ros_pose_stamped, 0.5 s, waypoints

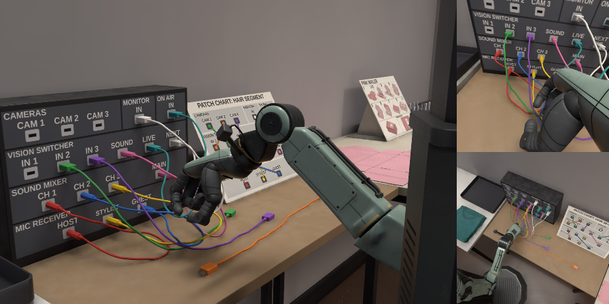R 233 458 877, -31 34 -89, 71 71 2, 14, tips 22 33 129, 23 80 131, 8 52 89, -14 49 80. Base. Camera -597 243 1205, 96 15 -22, 16 -99 0
pose: {position: {x: 0.2331, y: 0.4584, z: 0.8774}, orientation: {x: -0.369, y: -0.898, z: -0.102, w: 0.216}}
gripper: {position: 0.0143}
thumb: {thumb_x: 0.0224, thumb_y: 0.0328, thumb_z: 0.1285}
index: {index_x: 0.0230, index_y: 0.0800, index_z: 0.1305}
middle: {middle_x: 0.0082, middle_y: 0.0523, middle_z: 0.0894}
ring: {ring_x: -0.0135, ring_y: 0.0485, ring_z: 0.0796}
base: {forward: 0.0000, left: 0.0000, turn_left: 0.000}

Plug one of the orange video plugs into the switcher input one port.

pose: {position: {x: 0.2255, y: 0.4090, z: 0.8109}, orientation: {x: -0.245, y: -0.938, z: -0.081, w: 0.230}}
gripper: {position: 0.0145}
thumb: {thumb_x: 0.0225, thumb_y: 0.0322, thumb_z: 0.1290}
index: {index_x: 0.0225, index_y: 0.0803, index_z: 0.1310}
middle: {middle_x: 0.0082, middle_y: 0.0525, middle_z: 0.0889}
ring: {ring_x: -0.0136, ring_y: 0.0483, ring_z: 0.0791}
base: {forward: 0.0001, left: 0.0000, turn_left: 0.000}
